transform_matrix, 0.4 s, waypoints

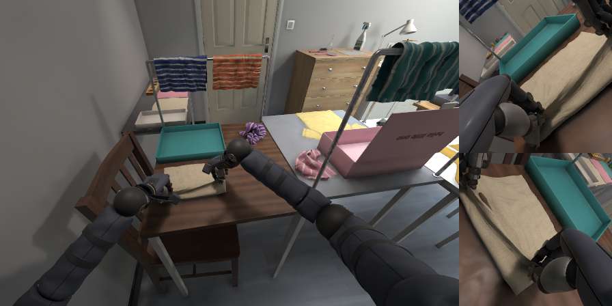R 603 -44 834, -6 -3 -100, 87 49 -6, 0, tips 18 50 119, 16 61 125, 5 38 121, -12 48 122, -28 49 109. L 582 146 823, 26 -5 -96, -95 17 -26, 0, tips 16 -43 125, 22 -53 127, 6 -51 126, -13 -47 122, -27 -49 109. Base. Head -9 40. Camera 134 -13 1359, 76 -12 -64, -16 -99 0
right matrix: -0.493 0.868 -0.056 0.603 0.870 0.492 -0.027 -0.044 0.004 -0.062 -0.998 0.834; gripper: 0.000; thumb: 0.018 0.050 0.119; index: 0.016 0.061 0.125; middle: 0.005 0.038 0.121; ring: -0.012 0.048 0.122; little: -0.028 0.049 0.109
left matrix: -0.182 -0.949 0.258 0.582 -0.983 0.174 -0.051 0.146 0.003 -0.263 -0.965 0.823; gripper: 0.000; thumb: 0.016 -0.043 0.125; index: 0.022 -0.053 0.127; middle: 0.006 -0.051 0.126; ring: -0.013 -0.047 0.122; little: -0.027 -0.049 0.109
base: 0.000 0.000 0.000
head: -0.157 0.690

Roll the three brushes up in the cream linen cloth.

right matrix: -0.493 0.868 -0.062 0.618 0.870 0.491 -0.035 -0.045 0.000 -0.071 -0.997 0.822; thumb: 0.020 0.074 0.104; index: 0.020 0.039 0.116; middle: 0.005 0.035 0.119; ring: -0.012 0.047 0.122
left matrix: -0.182 -0.957 0.227 0.594 -0.983 0.177 -0.043 0.144 0.001 -0.231 -0.973 0.822; thumb: 0.021 -0.084 0.100; index: 0.018 -0.026 0.113; middle: 0.005 -0.037 0.119; little: -0.028 -0.049 0.109
